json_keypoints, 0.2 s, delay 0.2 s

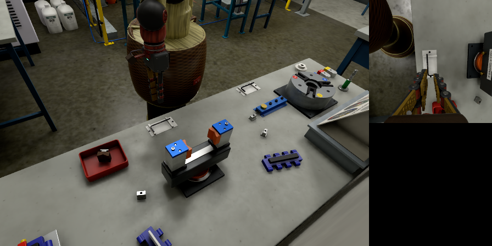R 246 -318 153, 10 -3 -99, 94 -32 11, 15. Camera 684 -769 692, -39 56 -73, 78 63 7
{"arm": {"points": [233.2, -314.1, 272.3, 229.0, -312.6, 151.1, 262.0, -323.8, 154.9]}}

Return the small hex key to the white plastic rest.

{"done": true}
